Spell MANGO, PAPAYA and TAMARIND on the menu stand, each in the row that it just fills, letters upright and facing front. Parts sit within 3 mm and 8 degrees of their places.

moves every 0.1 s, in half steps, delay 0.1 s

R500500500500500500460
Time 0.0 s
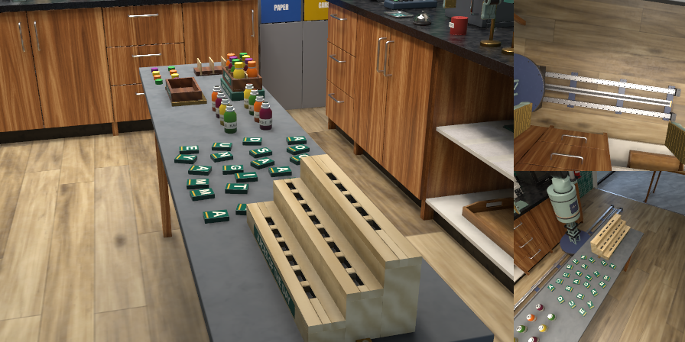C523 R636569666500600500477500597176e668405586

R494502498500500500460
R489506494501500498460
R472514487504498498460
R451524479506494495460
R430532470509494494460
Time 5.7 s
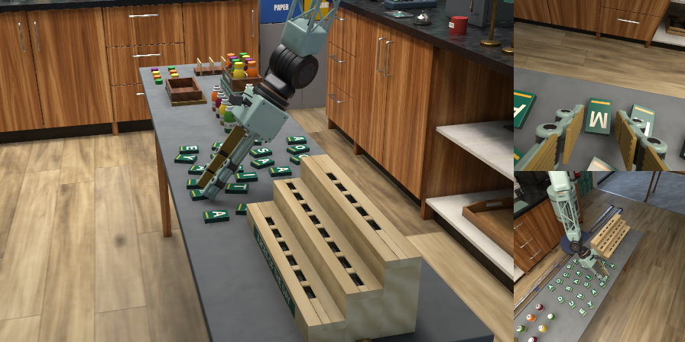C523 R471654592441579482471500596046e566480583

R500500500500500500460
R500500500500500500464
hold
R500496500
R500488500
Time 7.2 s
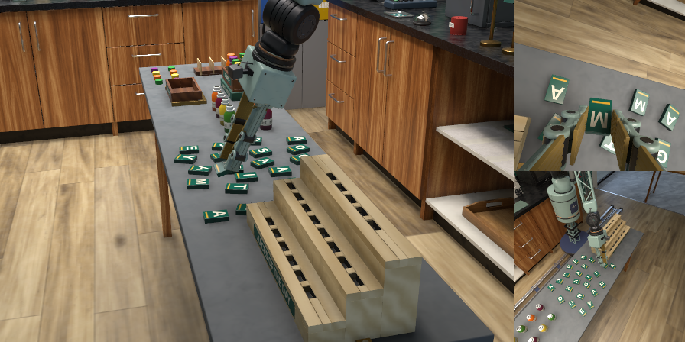C523 R486630579464592515473475593034e573451553

R551472451525506469500
R550468453523506465500
R546468455522506464500
R547468453520508463500
R546468452517510463500
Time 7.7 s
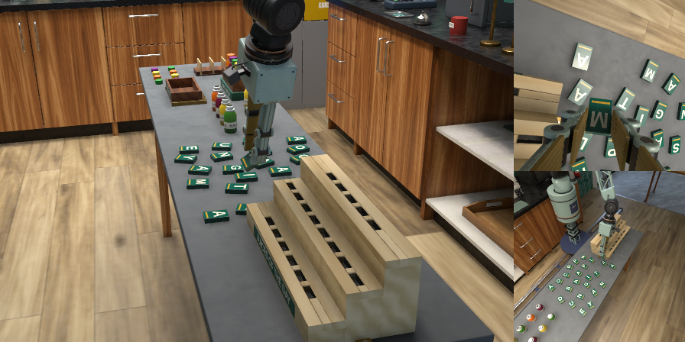C523 R501621566494593537468463587034e572445528

R544470451513510462500
R543472452509512462500
R542474454506514462500
R541478455504514461500
R539480454500514460500
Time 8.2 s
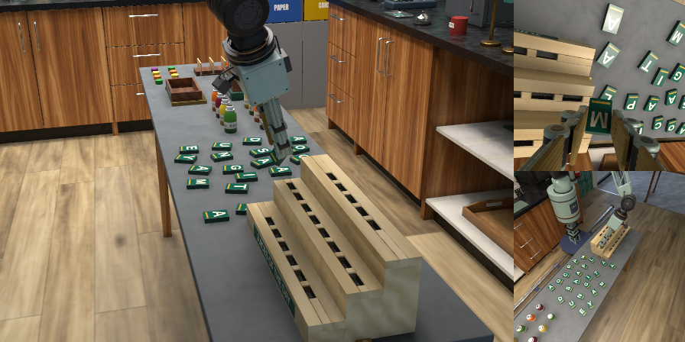C523 R513613553528586543466467588034e567451516

R536480455496516462500
R534482458493516462500
R531484461490516463500
R531488461487516463500
R532492464487516463500
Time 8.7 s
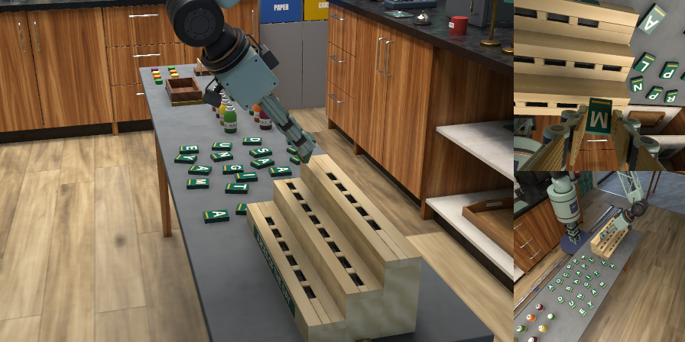C523 R522608542559575531470484594034e558463515

R531496468486514465500
R528506476487512470500
R529520484491510478500
R523524492494506488500
R512520497496504495500
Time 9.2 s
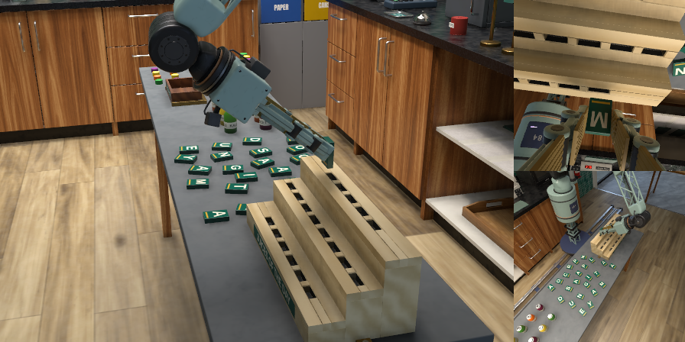C523 R529610536576562519476499597034e551477518

R506510499498502499500
hold
hold
hold
R500504500
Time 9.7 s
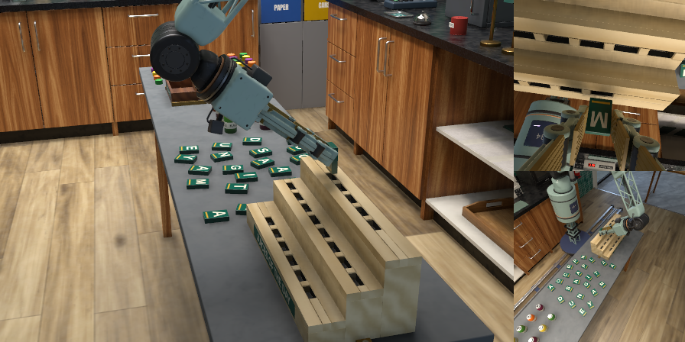C523 R530612536577562518477500597034e551478519

R500508500
R500510500503500500500
R500510500
R502510501502498501500
R502510501
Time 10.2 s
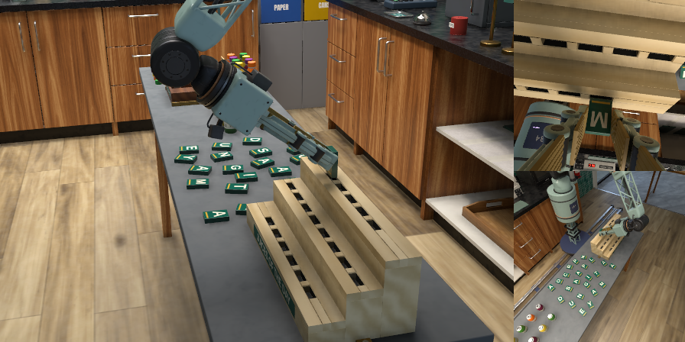C523 R530614536577561519477499597034e550479518

R500510500
R498510499
R498512499
R500512500
R500510500
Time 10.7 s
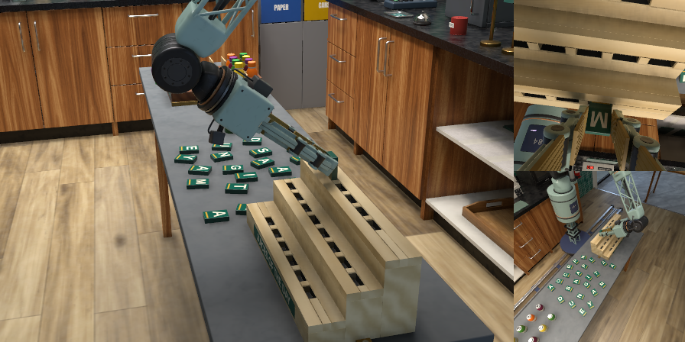C523 R530617536576562519477499597034e549481518

R500510500
R500508500
hold
hold
R500500500500500500500
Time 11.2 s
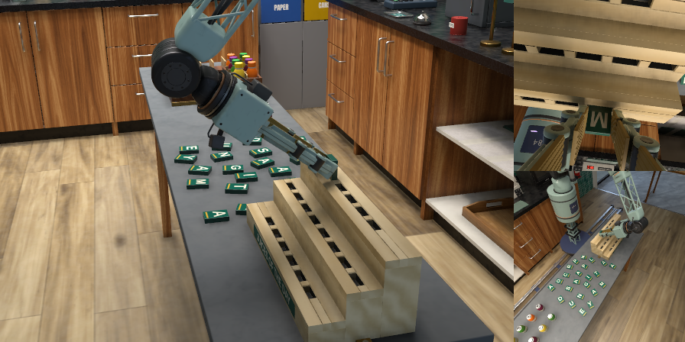C523 R530618536577561519477499597034e548482518

hold
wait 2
R500500500500500500510
R500500500500500500505
hold
hold
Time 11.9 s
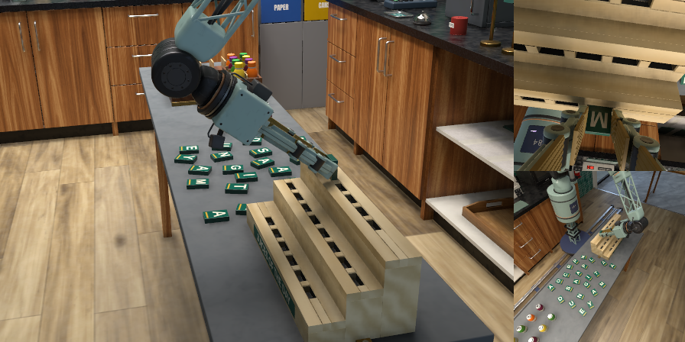C523 R530618536577561519477499597034e548482518

hold
hold
R497500500
R490498497
R476492495
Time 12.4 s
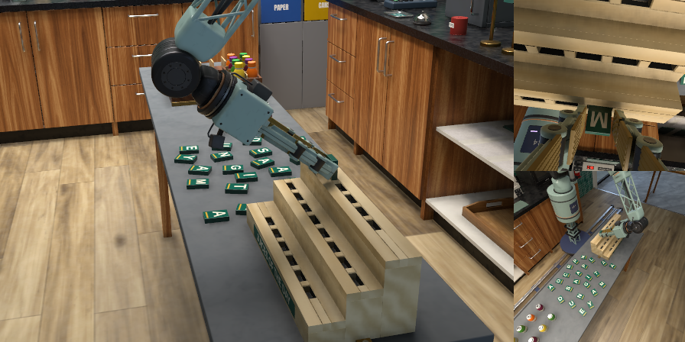C523 R530618536577561519477499597040e548482518

R459480492502500504500
R449476495506496509500
R455484504511492518500
R463498513518488526500
R471506518519484532500
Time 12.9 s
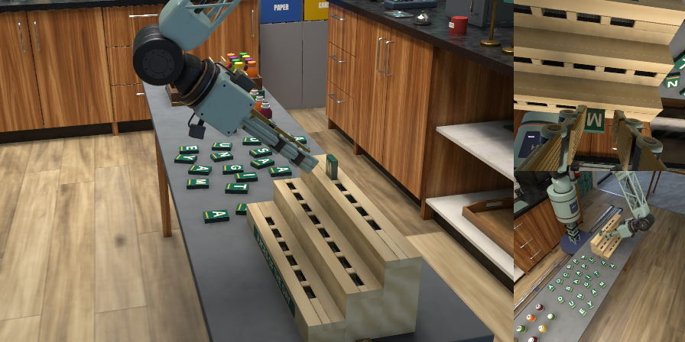C523 R519614535570567525474491596040e550479513

R471510518518484533500
R471512518515484534500
R469514522511482536500
R470516523510482537500
R468518523507484538500
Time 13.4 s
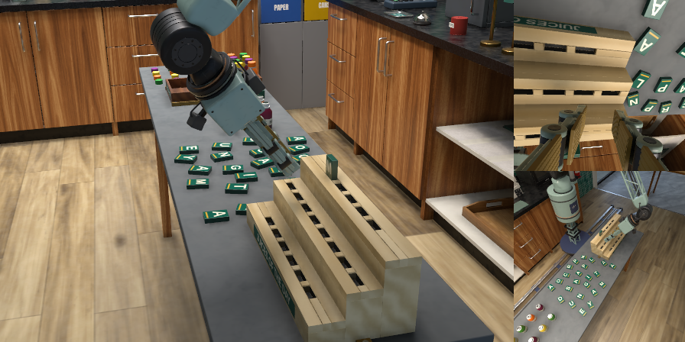C523 R511617540547578542467471590040e556468509

R466522522501484538500
R465524524499484539500
R466524525494486538500
R464528525490488537500
R464530525484488538500
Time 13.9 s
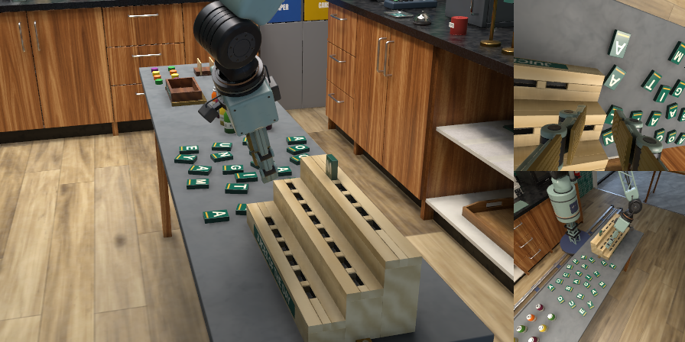C523 R501624548510588547468458585040e564455511

R465532524479490534500
R466532525476494532500
R465532527473496532500
R466534525470496530500
R468536523467498528500
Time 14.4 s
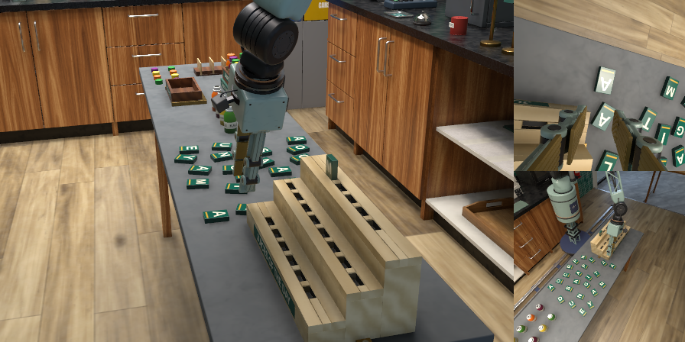C523 R491633554481593530475466590040e566452527

R468536523466498525500
R470534523466498522500
R472534521466500519500
R473530520468500516500
R478522516473500512500
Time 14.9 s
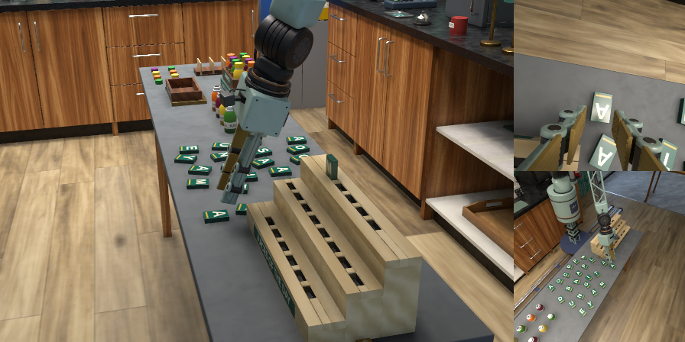C523 R483643560463593503479488597040e565459547

R486518512480500510500
R490510510487500508500
R494504505
R499502502496500502500
hold
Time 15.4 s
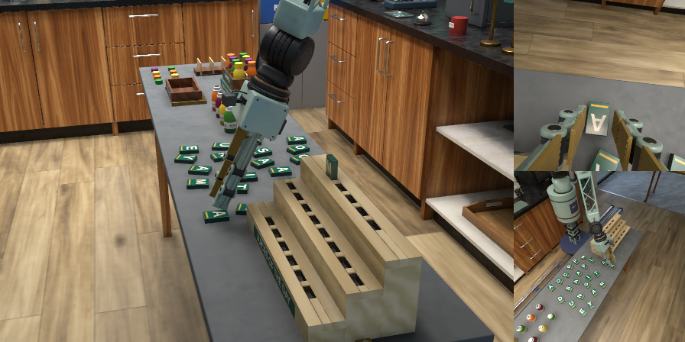C523 R480646562457590491480500598040e564463555

hold
hold
R500504500500500500510
R500510500
R500520500
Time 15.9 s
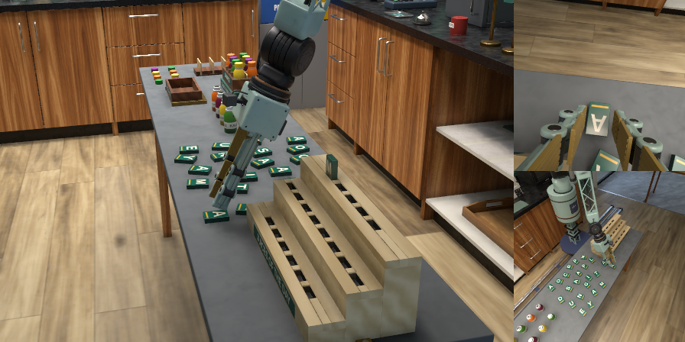C523 R480647562457590491480500598040e564464555

R500526500
R499526502
R499522502
R500514500
R500508500
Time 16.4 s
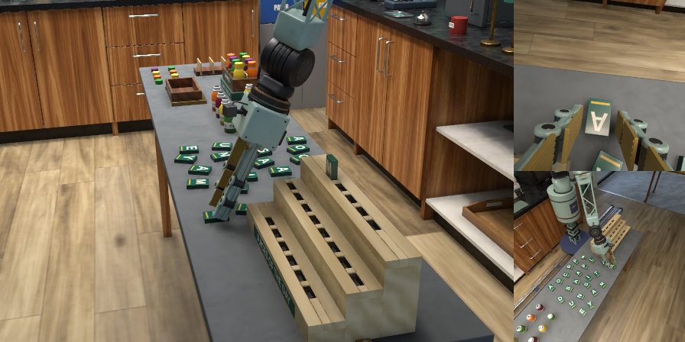C523 R480653562457590491480500598050e561469556

hold
R500502500
hold
hold
R500498500500500500460
R500498500500500500460
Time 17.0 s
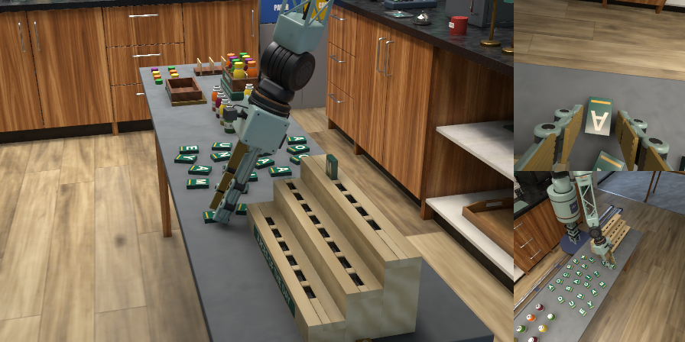C523 R480654562457590491480500598050e561470556

R500500500500500500460
hold
R500500500500500500462
hold
hold
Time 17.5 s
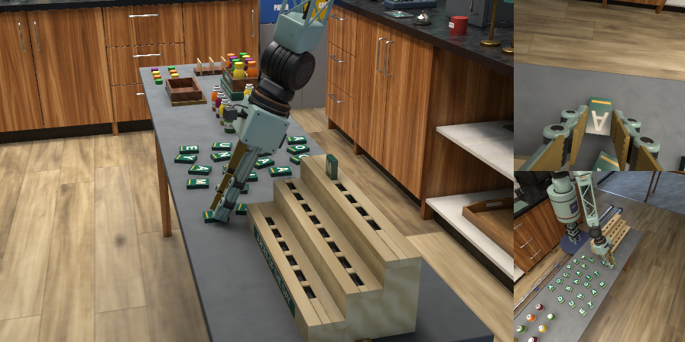C523 R480654562457590491480500598034e561469556

R500492500
R501480498503500500500
R506458495507500498500
R512442491512500494500
R522440484521500488500
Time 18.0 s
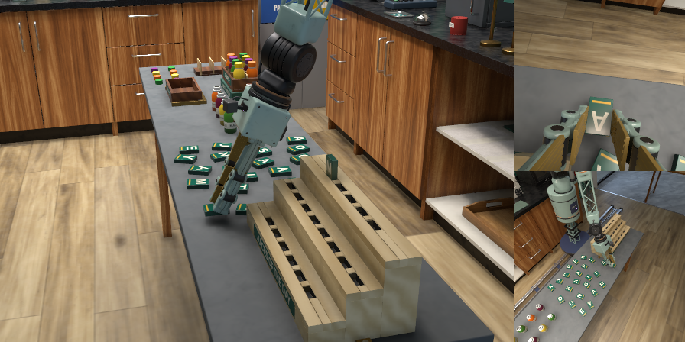C523 R480647562457590493480497598034e563465554

R531450475529500484500
R534458471536500482500
R540464470536500479500
R540470470534500478500
R543474469534502475500
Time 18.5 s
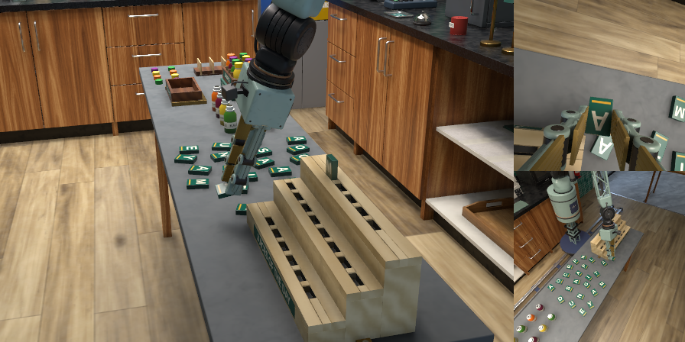C523 R490634554472594520476473593034e568450531

R537470470532502474500
R540470470530504473500
R540472470527504470500
R538472469525506469500
R538476469524508468500
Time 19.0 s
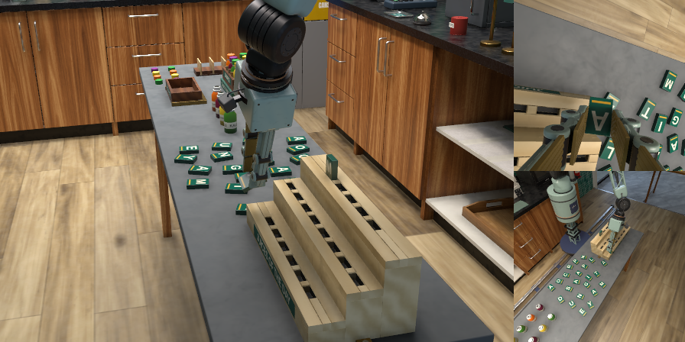C523 R500626547495590544470457585034e568450511

R539476467521510466500
R539478467516512465500
R538480469512512464500
R537480470509514464500
R537482470507516463500
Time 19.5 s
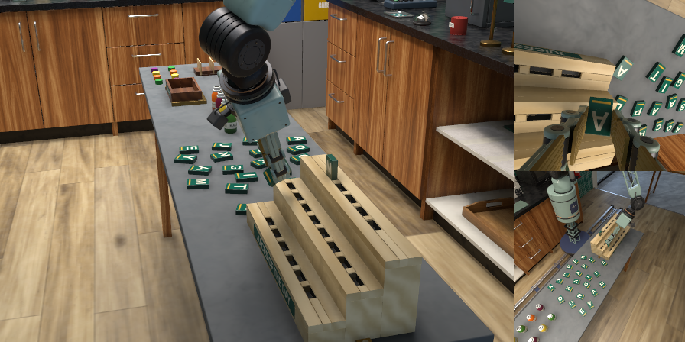C523 R511619538526580554464456582034e562459500

R537482470503516462500
R534482471497516463500
R534482475495518464500
R532482477493518465500
R531484475492518464500
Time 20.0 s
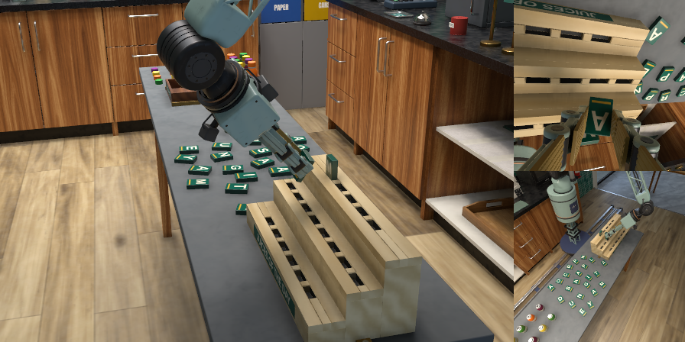C523 R519614531553570548464468588034e556469499

R531482475489518464500
R530486477486518465500
R530486480486518465500
R530490483487516468500
R529496484487514470500
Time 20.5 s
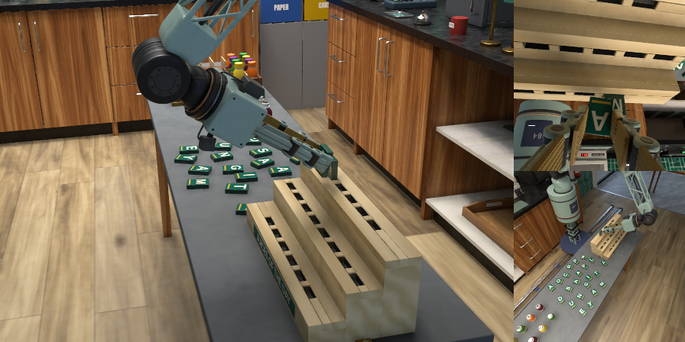C523 R527610525578555531471488595034e549482504

R528508489488512476500
R526520495490508483500
R518520499496504489500
R508516499500502497500
hold
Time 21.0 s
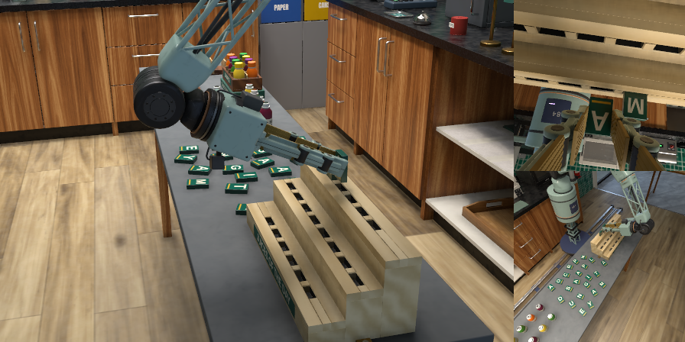C523 R533613523588543521477500597034e544493509

hold
R500500500
hold
hold
R500504500
R500508500
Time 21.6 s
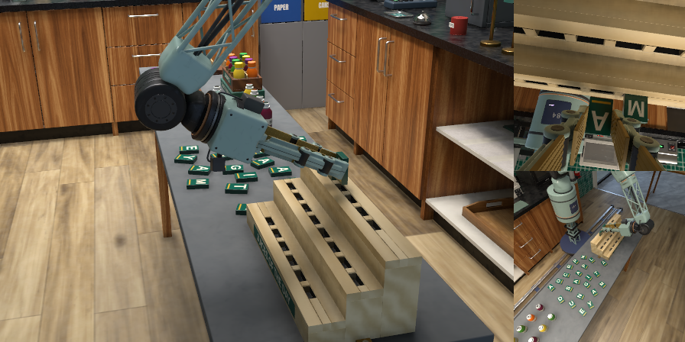C523 R534613523587544521477500597034e544493509

R500510500
R500510500
R500512500
R500512500
R500510500
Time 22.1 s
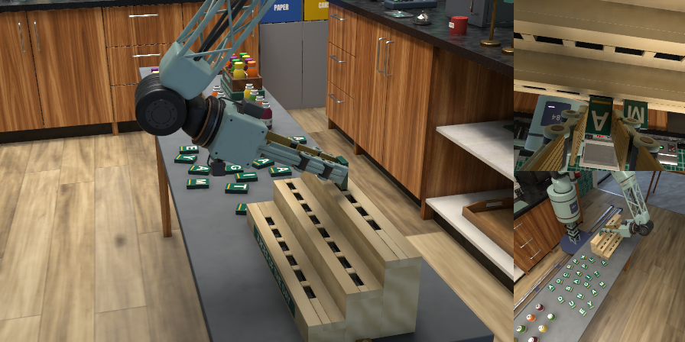C523 R534616523587544521477500597034e543496509

R500510500
R502512501
R502510501
R500510500
R500510500
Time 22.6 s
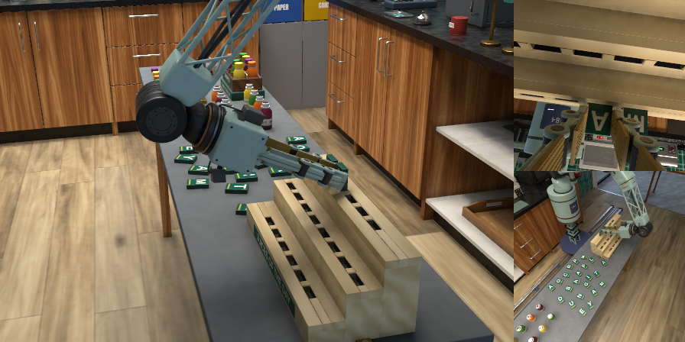C523 R534619523587544521477500597034e543498509

hold
hold
R500500500
hold
R500500500500500500500
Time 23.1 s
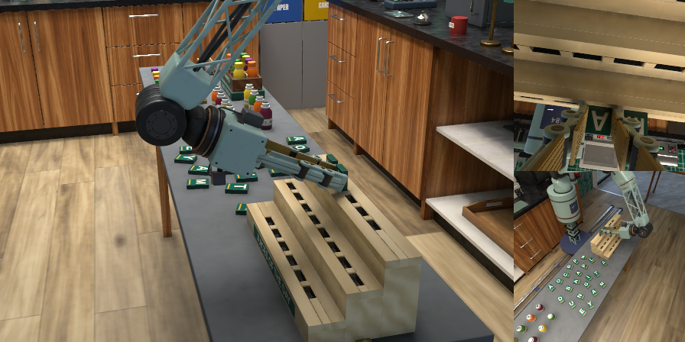C523 R534620523587544521477500597034e542498509

hold
R500500500500500500510
R500500500500500500505
hold
hold
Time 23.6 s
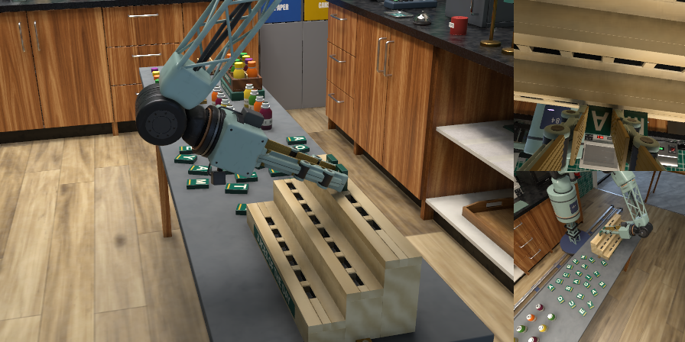C523 R534620523588543521477500597034e542499509

hold
hold
hold
hold
R497500500
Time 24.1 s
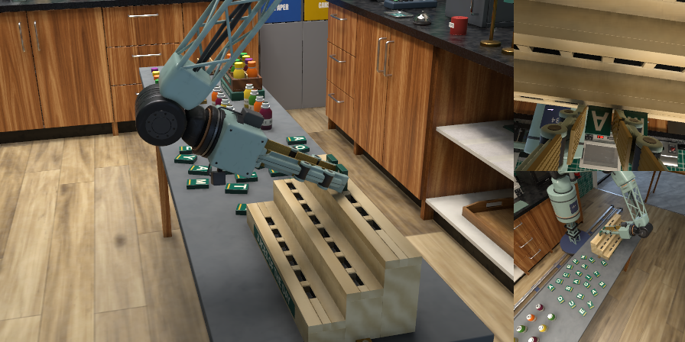C523 R534620523588543521477500597040e542499509

R491498498
R478494496499500502500
R458482496498502503500
R444476508492504507500
R447488538482510511500
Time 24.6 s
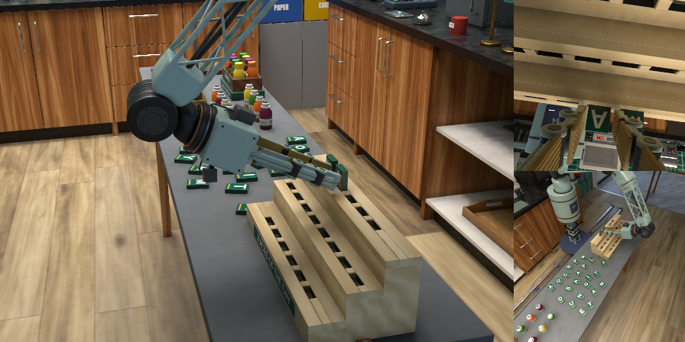C523 R528618522587545520477500597040e542500509

R456502562474514515500
R462510574470516520500
R463512573472514524500
R464512575472514527500
R464514575472512527500
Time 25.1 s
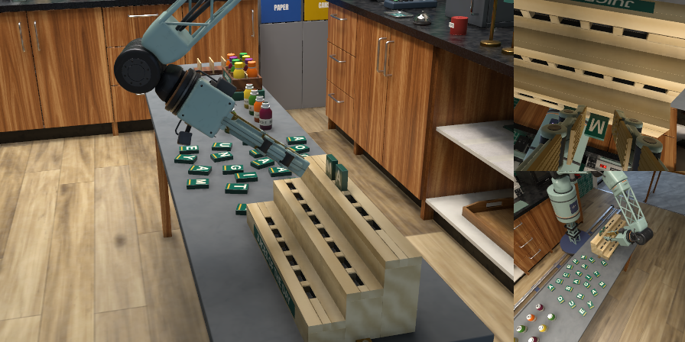C523 R516618537580559500486519597040e543498529

R466516579474512528500
R464518578476512529500
R466516579477510530500
R466516579478510533500
R467518581479510534500
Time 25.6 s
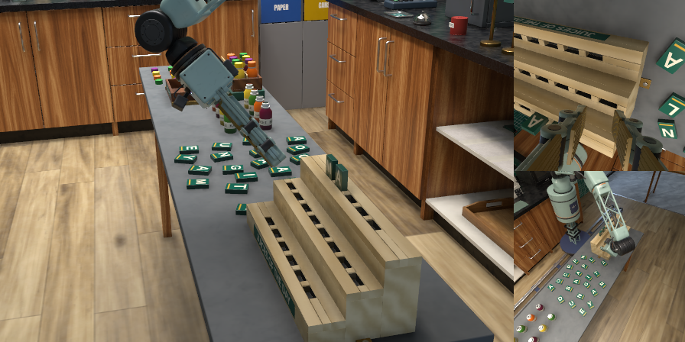C523 R506622558563574476489540591040e548495554

R468518583481510536500
R469518582484510535500
R471516583485508536500
R471518583489508539500
R469520585490510540500
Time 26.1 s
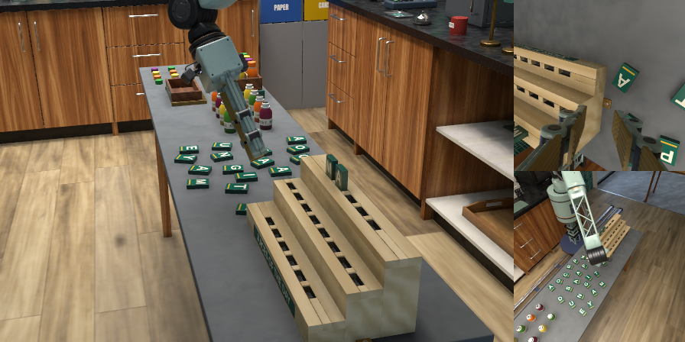C523 R496627582534583456481552583040e559492580

R471520586492510541500
R474522588495508541500
R476522589497508540500
R475522591500508540500
R475524591506510539500
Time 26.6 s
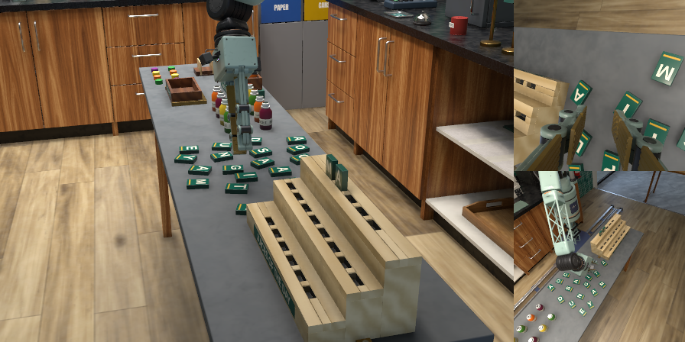C523 R489632605501586448468549581040e570491598

R476524592509510539500
R481524593511510538500
R482528594515508536500
R482528594521508536500
R484528592523510532500
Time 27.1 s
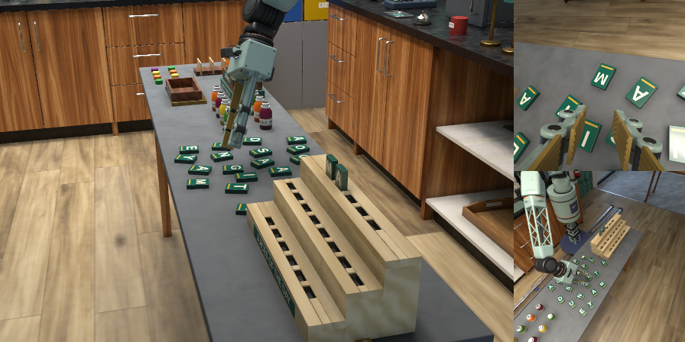C523 R483638627473585454460533586040e578491609

R488526586524510528500
R491524578526508522500
R495522564524506515500
R497516545519506512500
R500512527512504507500
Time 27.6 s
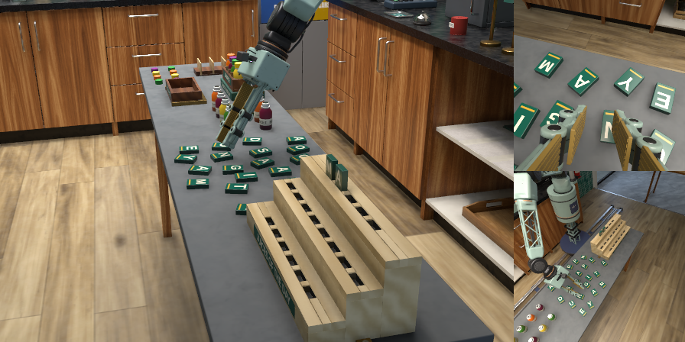C523 R479645648452583472460507591040e583491616

R499506514508502503500
R500502507504502501500
hold
R501500498
hold
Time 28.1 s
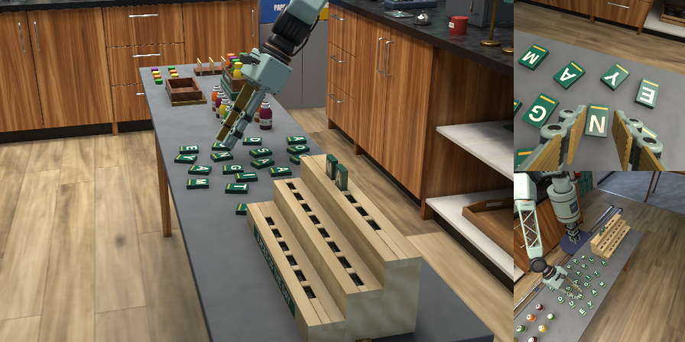C523 R479646653448583478461500592040e584491617

hold
R500504500500500500510
R500510500
R500520500
R500526500
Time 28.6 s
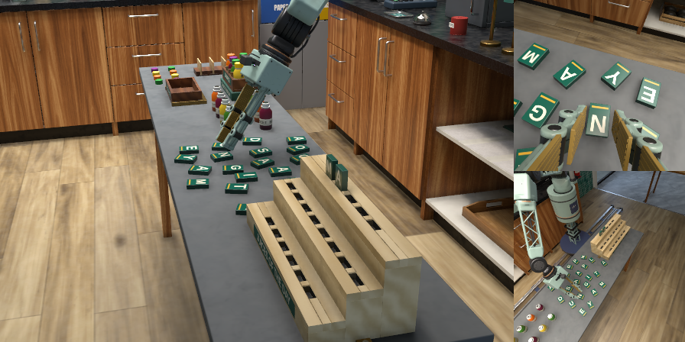C523 R479647652448583478461500592041e584491617

R500526500
R500522500
R500514500
R500510500
hold
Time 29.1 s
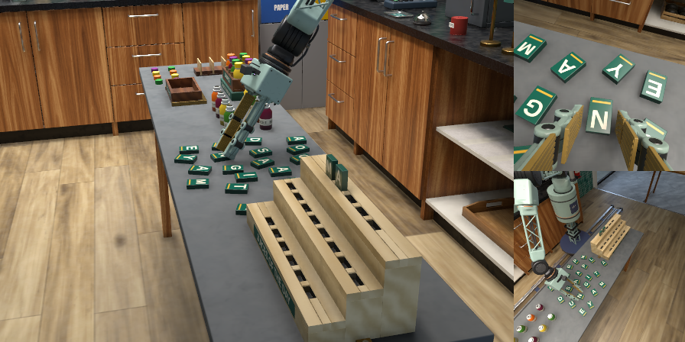C523 R479653652448583478461500592050e582496618

hold
hold
R500500500501500498460
R500500500500500500460
R500500500500500500460
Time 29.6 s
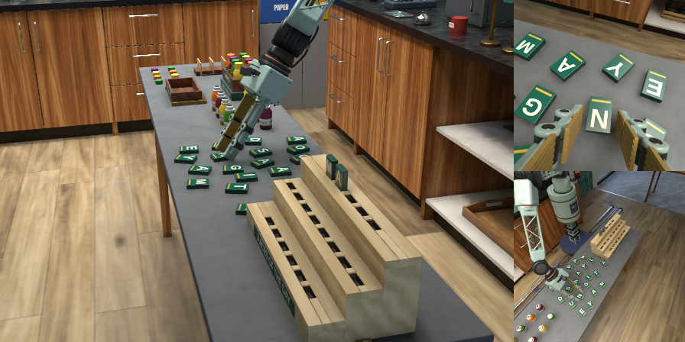C523 R479653652448583478462500592041e582496618

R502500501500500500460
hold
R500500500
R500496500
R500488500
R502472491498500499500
